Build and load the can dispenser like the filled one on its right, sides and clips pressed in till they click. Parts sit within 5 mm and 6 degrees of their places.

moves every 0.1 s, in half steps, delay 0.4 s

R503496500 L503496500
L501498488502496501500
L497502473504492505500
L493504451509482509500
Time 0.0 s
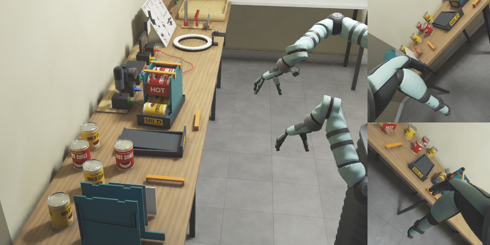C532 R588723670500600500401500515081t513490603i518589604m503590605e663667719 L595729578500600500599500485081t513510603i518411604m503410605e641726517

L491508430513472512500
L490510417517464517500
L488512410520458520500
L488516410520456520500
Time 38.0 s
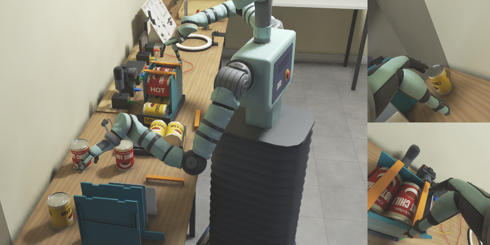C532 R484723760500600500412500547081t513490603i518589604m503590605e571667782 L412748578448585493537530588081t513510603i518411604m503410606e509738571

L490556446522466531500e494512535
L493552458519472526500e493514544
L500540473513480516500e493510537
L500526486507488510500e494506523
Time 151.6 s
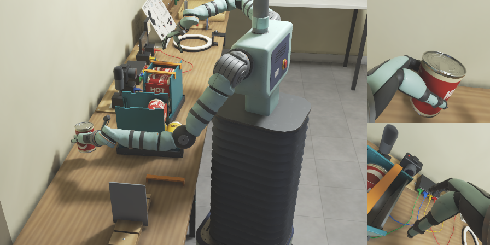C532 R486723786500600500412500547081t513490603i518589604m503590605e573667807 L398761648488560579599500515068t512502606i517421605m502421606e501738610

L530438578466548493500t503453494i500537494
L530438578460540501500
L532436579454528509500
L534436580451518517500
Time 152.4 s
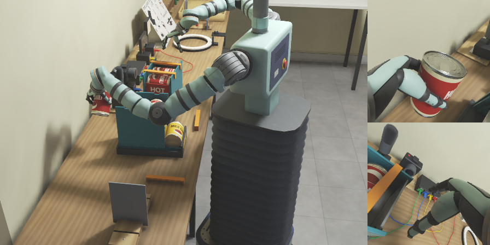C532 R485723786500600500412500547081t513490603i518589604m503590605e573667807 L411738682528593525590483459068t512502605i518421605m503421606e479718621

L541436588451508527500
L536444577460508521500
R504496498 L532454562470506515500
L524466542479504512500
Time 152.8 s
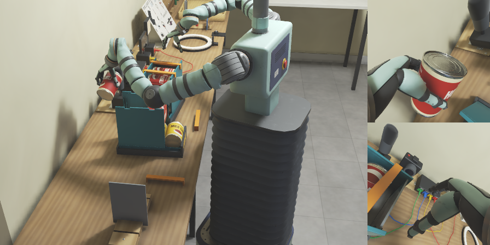C532 R486723786500600500412500547081t513490603i518589604m503590605e573667807 L419725700509598484589485458068t512502606i518421605m503421606e473709637

L514476525487504508500t501453494
L507486510
hold
hold
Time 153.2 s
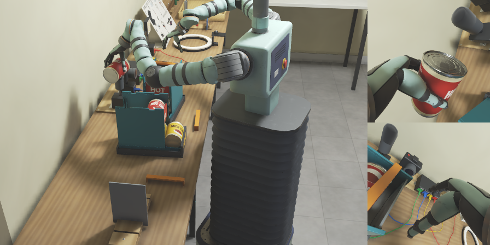C532 R486723786500600500412500547081t513490603i518589604m503590605e573667807 L425715715494590457590486458068t513502606i518421605m503421606e474698658

hold
hold
hold
L503496495
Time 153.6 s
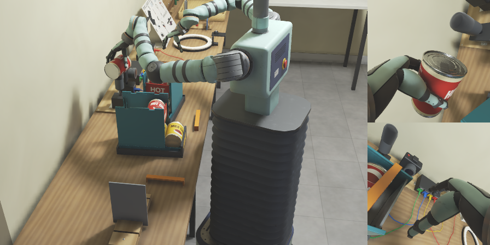C532 R486723786500600500412500547081t513490603i518589604m503590605e573667808 L426713718491588453589486457068t513502606i518421606m503421606e475696663

Lt500453494
L503494495
hold
L502494497
hold
B498499504
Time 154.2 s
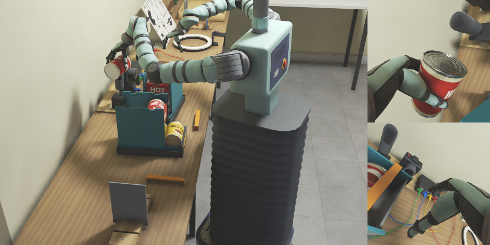C532 R486723786500600500412500547081t513490603i518589604m503590605e573667808 L426714717491588453589486457068t513502605i518421606m503421606e475696662

B494494516
B487488533
B481483548
B478480558
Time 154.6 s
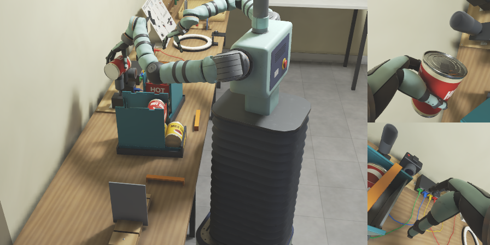C532 R486723786500600500412500547081t513490603i518589604m503590605e573667808 L426714717491588453589486457068t512502605i518422606m503421606e475696662

B477478563
B476478563
B478480557
B483484545
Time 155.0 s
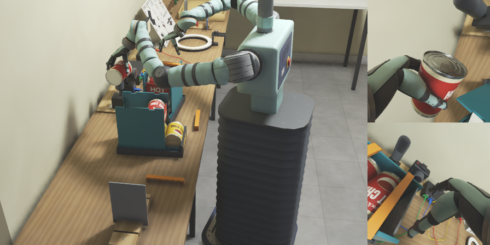C532 R482723777500600500407500537081t513490603i518589604m503590605e569667808 L430714701497588453594486468068t512502605i518422606m503421606e483696654

B489490530
Lt501454495 B495496514
hold
hold
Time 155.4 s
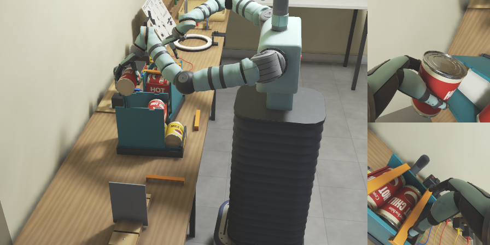C532 R480723762500600500402500519081t513490603i518589604m503590605e557667808 L442713678505588453598486485068t512502605i518422606m503421606e503696641

hold
hold
hold
L506502502
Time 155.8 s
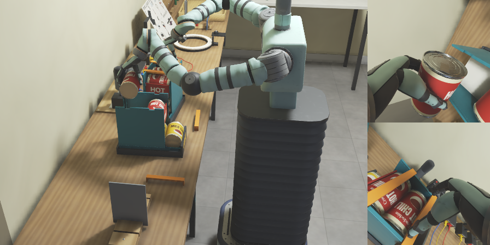C532 R478723758500600500401500515081t513490603i518589604m503590605e554668807 L444714674507588453598486489068t512502605i518422606m503421606e509696638

L501512498500498500500
L500514497
L501510498500498500500
L503502500
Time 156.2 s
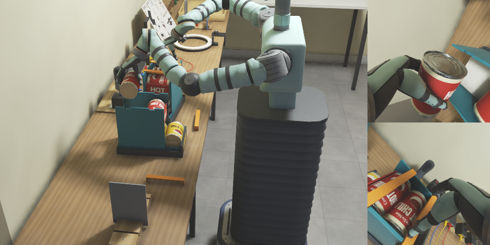C532 R479723758500600500401500515081t513490603i518589604m503590605e554667808 L445714674507588453598486489068t512502605i518422606m503421606e509696638

hold
L506494499
hold
hold
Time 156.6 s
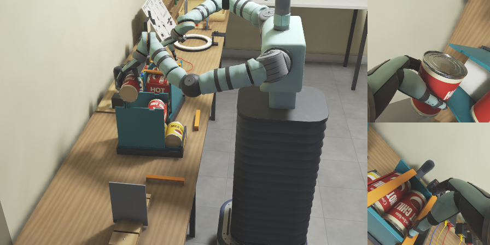C532 R478723758500600500401500515081t513490603i518589604m503590605e554667808 L444718674508588453599486491068t512502605i518422606m503421606e509697638

hold
L502494497
Lt502455495
hold
hold
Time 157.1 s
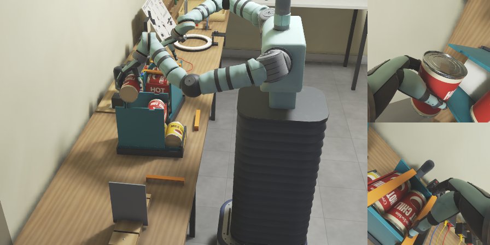C532 R478723758500600500401500515081t513490603i518589604m503590605e554667808 L444718674508588453599486491068t512502605i518422606m503421606e510698638

L504510498
L503528500
L501546498
L504558498
L504566498
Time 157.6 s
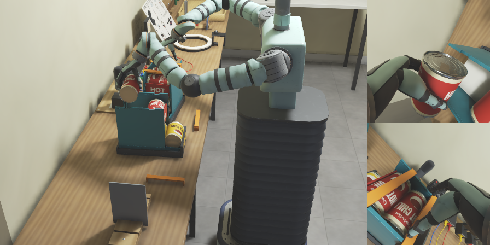C532 R478723758500600500401500515081t513490603i518589604m503590605e554667808 L444718674508588453599486491068t512502605i518422606m503421606e509698638

L503566500
L504556498
L504540498
L503524500
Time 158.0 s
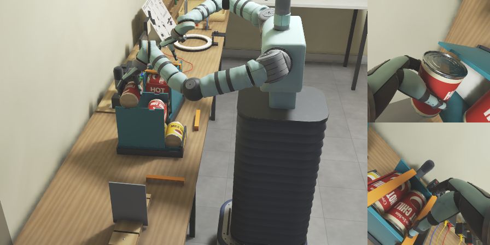C532 R478723758500600500401500515081t513490603i518589604m503590605e554667808 L444729674508588453599486491068t512503605i518422606m503421606e511702637

L503514500t502465499i498528497m501513499
Lt500488501i499509500m500504500
L504496498t500501500i500499500m500499500
hold
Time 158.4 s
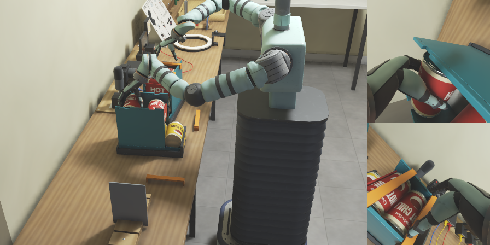C532 R478723758500600500401500515081t513490603i518589604m503590605e554667808 L444742674508588453599486491068t512503605i518422606m503421606e513707636

Lt499501500i500498500m500498500
hold
L504494498
L514476498
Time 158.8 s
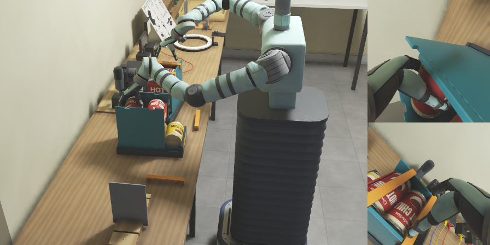C532 R478723758500600500401500515081t513490603i518589604m503590605e554667808 L444745674508588453599486491071t513504605i518421605m504421606e513708637

L523460495e498498486
L529464494i500497500m500497500
L528474495
L528480495t501500500
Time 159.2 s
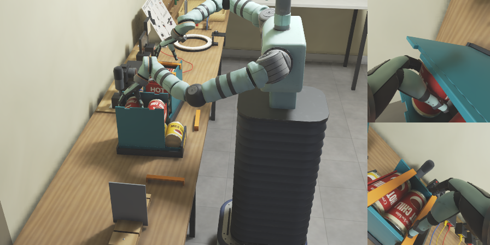C532 R479723758500600500401500515081t513490603i518589604m503590605e554667808 L444744674508588453599486491075t512506605i518419605m503419606e513708637

L528484495
L525490496
L520492497
L510484497
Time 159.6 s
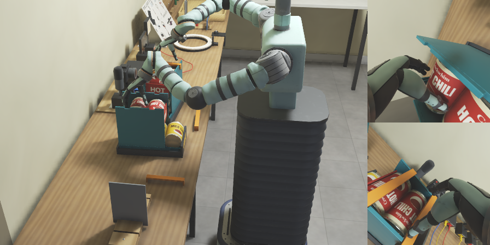C532 R479723758500600500401500515081t513490603i518589604m503590605e554667808 L449738673507588453599487490076t512505605i518416605m503417606e514709633

L503478500t500501500
L501482498
hold
hold
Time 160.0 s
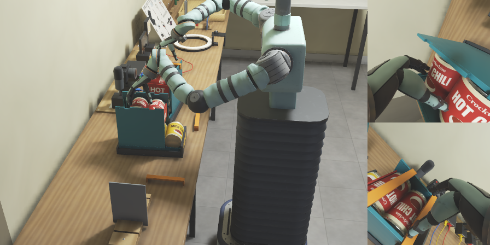C532 R478723758500600500401500515081t513490603i518589604m503590605e554667808 L454736673508588453599486490077t513505605i518415605m503416606e515712632

hold
L503478500
L502458497
L497450483502494501500
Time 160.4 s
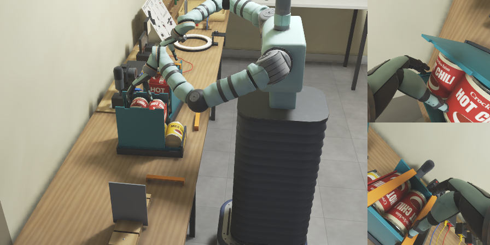C532 R478723758500600500401500515081t513490603i518589604m503590605e554667808 L454733673508588453599486491078t513506605i518416605m503416606e515711633

L490450469503486502500t500498500i500503500m500502499
L482466446506478502500t500492500i500509500m500507499
L476484424508470503500t500489500i500512500m500511500e493486468
L476494414509466504500t500490500i500512500m500512500e495490459
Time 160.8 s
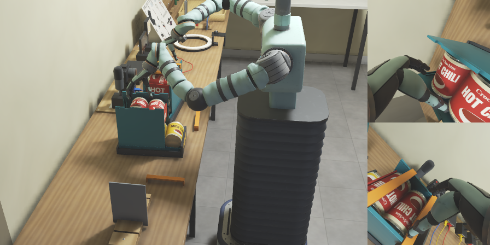C532 R478723758500600500401500515081t513490603i518589604m503590605e554667808 L454727672508588453599486491078t513506605i518416605m503416606e514710634

L477500412509466504500t500490499i500512500m500512500e499494460
L479504412508466506500t500490500i500512500m500512500
L482502411507466507500t500490500i500512500m500512500
L486506409505466506500t500489500i500505500m500505500
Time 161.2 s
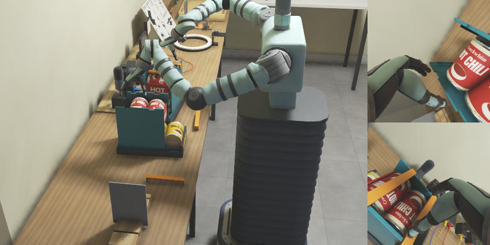C532 R478723759500600500401500515081t513490603i518589604m503590605e554667808 L449721659515591460599488509060t513498605i518425605m503424605e513708630

L489506409504466508500t500491500i500505500m500505500
L491506405506466509500t500497499i500504499
L494506405505466511500t501483495i499515496m500509498e509494453
L497506404503468510500t500499500i500501500m500501500e510492451
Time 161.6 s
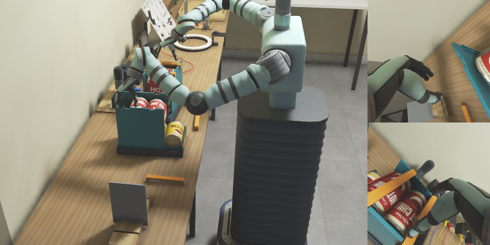C532 R478723758500600500401500515081t513490603i518589604m503590605e554667808 L445723640520594471593491534035t513487605i518439605m504438605e514707621

L499508401503468510500t501485496i499508498m500504498
L502506401502466511500t500506502i500493502m500498501
L505506400501466513500
L509506398501468513500t499508502m500498501
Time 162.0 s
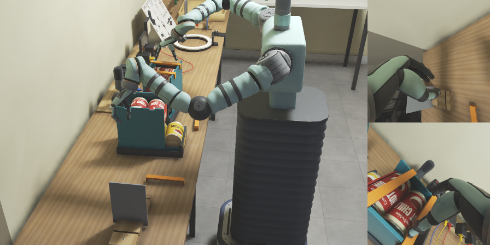C532 R478723758500600500401500515081t513490603i518589604m503590605e554667808 L442725619520596480582495557016t513475603i518449604m504444605e515707612

L513506399501468513500
L515506400500468514500e519490457
L518506400498468513500
L520504399497470515500
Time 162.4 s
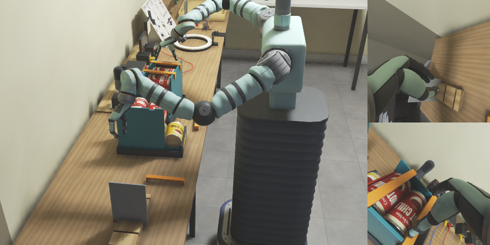C532 R478723758500600500401500515081t513490603i518589604m503590605e554667808 L442728597516598487565500576020t513476604i517444605m504443605e519707602

L524504401497470515500
L527506404497470515500
L527510407496472517500
L526514423495478514500
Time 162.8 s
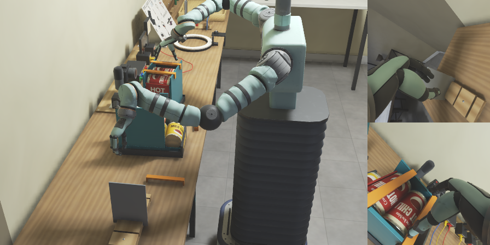C532 R478723758500600500401500515081t513490603i518589604m503590605e554667808 L445730574509599490544505590023t513478604i517443605m504443605e523705592

L521516443496482509500
L513514468497490505500
L508510489499496502500
L503504500
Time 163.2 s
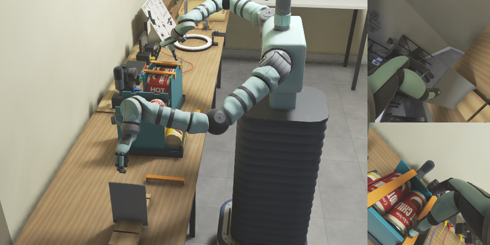C532 R478723758500600500401500515081t513490603i518589604m503590605e554667808 L450732553500599488522511597023t513478604i517443605m504443605e529705584

L503498502
hold
hold
hold
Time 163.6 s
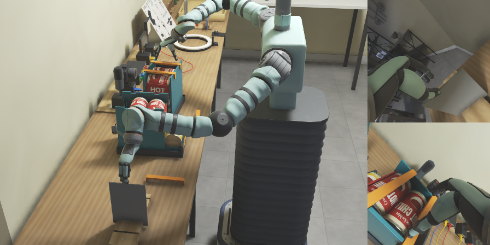C532 R478723758500600500401500515081t513490603i518589604m503590605e554667808 L452736546497599487515513598023t513478604i517443605m504443605e531705582

hold
L502496504
L503496507
hold
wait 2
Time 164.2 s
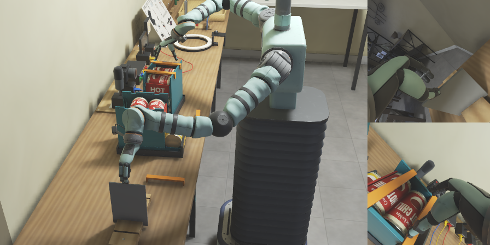C532 R478723758500600500401500515081t513490603i518589604m503590605e554667808 L452736547498599487515513598023t513478604i517443605m504443605e532705582

L502506501
L503516502e497500500
L504528501498500499500e499502502
L504534501
L503532502
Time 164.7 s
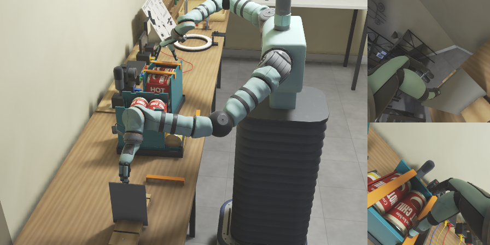C532 R478723758500600500401500515081t513490603i518589604m503590605e554667808 L452736547497599487515513598023t513478604i517443605m504443605e531706582

L503530500
L503520500
L503510502
L503504502
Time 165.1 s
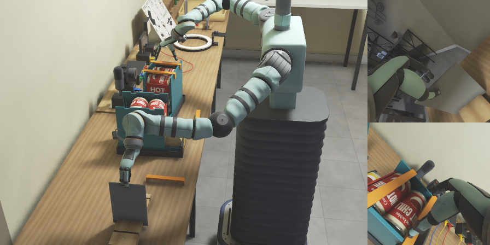C532 R478723758500600500401500515081t513490603i518589604m503590605e554667808 L452742547498599486515514598023t513478604i517443605m504443605e532707582

hold
hold
Lt500497500i500503500m500502500
Lt500495500i500505500m500505500
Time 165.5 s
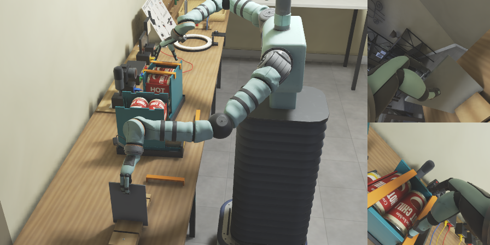C532 R478723758500600500401500515081t513490603i518589604m503590605e554667808 L452748547498599486515514598023t513478604i517443605m504443605e532708583

hold
Lt500496500i500505500m500505500
Lt500496500i500505500m500505500
Li500505500m500505500
Lt500496500i500505500m500505500
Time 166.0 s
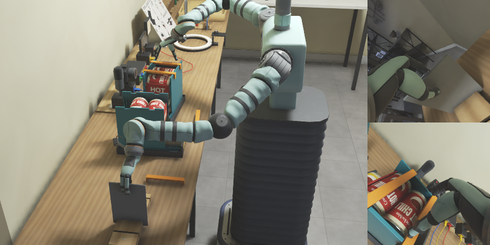C532 R478723758500600500401500515081t513490603i518589604m503590605e554667808 L452748547498599486515514598019t513477604i517445605m504444605e532708583

Lt500496500i500506500m500505500
Lt500496500i500506500m500505500
Lt500496500m500505500
Lt502484494i499511495m500505497
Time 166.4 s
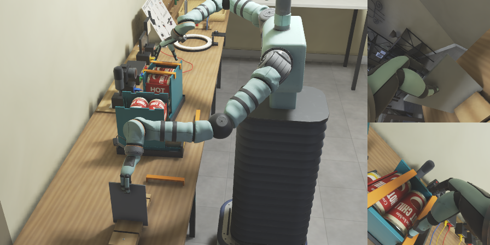C532 R478723758500600500401500515081t513490603i518589604m503590605e554667808 L452748547498599486515514598009t513472604i517451605m504450605e532708583

Lt504468483i498521488m501509494
L503494500t507458469i498528480m501513490
L503478500t507460471
L503462502t507460472i497530481m500516491
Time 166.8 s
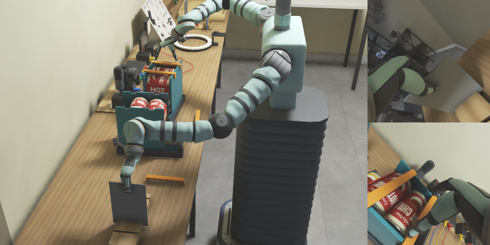C532 R478723758500600500401500515081t513490603i518589604m503590605e554667808 L452748547498599486515514598002t513470605i518455606m503455606e532708583

L503460502t507462472i497530480
L503466502
L503480502
L503492502500498500500
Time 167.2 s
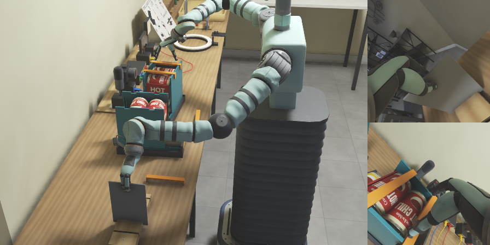C532 R478723758500600500401500515081t513490603i518589604m503590605e554667808 L452747547498599486515514598000t513466604i518456605m504455605e532708583

hold
hold
L501478506500502500500
L498460513502504501500
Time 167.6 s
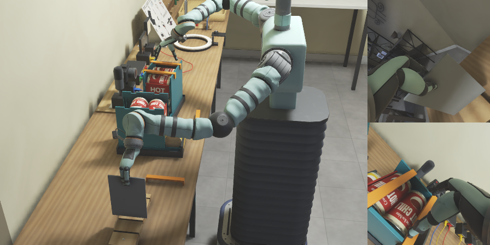C532 R478723758500600500401500515081t513490603i518589604m503590605e554667808 L452741547498599486515514598000t513466604i518456606m504455605e532707582

L487444532504510498500
L476432554505516496500
L469432571505522496500e470476521
L465436580505526496500
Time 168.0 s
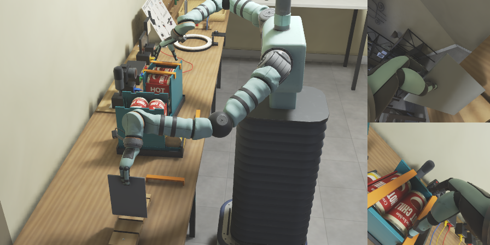C532 R478723758500600500401500515081t513490603i518589604m503590605e554667808 L452739547498599486515514598000t513466603i518456606m504455605e531706583

L466442586507528497500
L466446589507528497500
L468448590505528496500
L471450592504530498500
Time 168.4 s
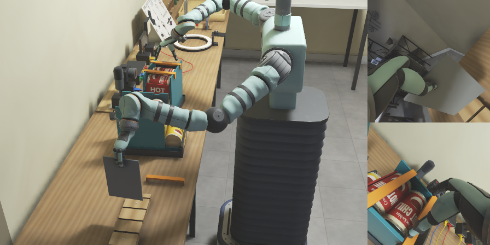C532 R478723758500600500401500515081t513490603i518589604m503590605e554667808 L446727558499599490527510596000t513466603i518456606m504455605e527702585

L473450593504532498500
L475450593504532498500
L479452595503530500500e476472537
L483454596502530501500
